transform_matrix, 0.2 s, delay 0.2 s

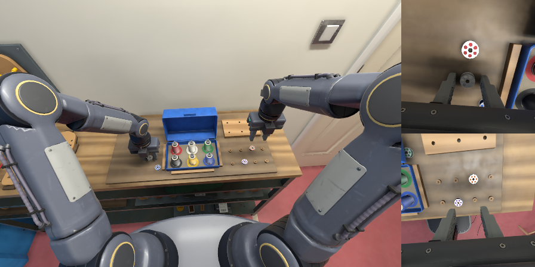R 420 -251 165, 0 0 -100, 0 -100 0, 40. L 442 190 25, 0 0 -100, 0 -100 0, 40. Base. Head -4 53. Camera 46 -5 716, 59 -4 -80, -7 -100 0
right matrix: 1.000 -0.003 -0.001 0.420 -0.003 -1.000 -0.002 -0.251 -0.001 0.002 -1.000 0.165; gripper: 0.040
left matrix: 1.000 -0.004 -0.003 0.442 -0.004 -1.000 0.002 0.190 -0.003 -0.002 -1.000 0.025; gripper: 0.040
base: 0.000 0.000 0.000
head: -0.071 0.932

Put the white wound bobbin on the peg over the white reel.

right matrix: 1.000 -0.003 0.000 0.421 -0.003 -1.000 -0.002 -0.252 0.000 0.002 -1.000 0.165
left matrix: 1.000 -0.004 -0.003 0.442 -0.004 -1.000 0.001 0.190 -0.003 -0.001 -1.000 0.025; gripper: 0.000
head: -0.068 0.930
